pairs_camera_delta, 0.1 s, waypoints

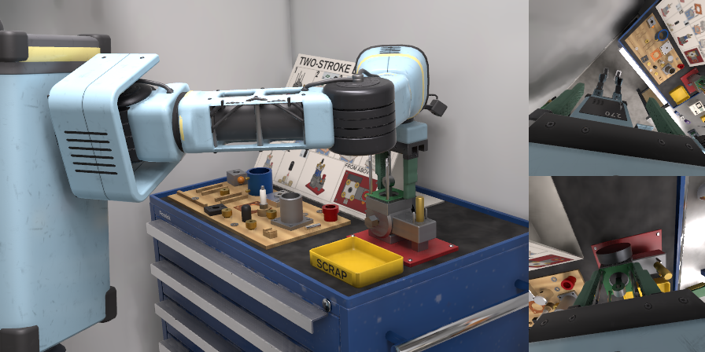R 233 20 1469, 6 95 29, 56 21 -80, 57. L -300 -370 1547, 6 95 30, 93 6 -37, 110. Base. Camera 558, -6 -95 -29

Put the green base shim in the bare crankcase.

R: position x=+0 y=+2 z=+1 rotation rx=-0.3 ry=+0.0 rz=+0.1 grip=-12 | L: position x=+0 y=+0 z=+0 rotation rx=-0.2 ry=+0.0 rz=+0.0 | base forward=-1 left=-1 turn_left=+0.0
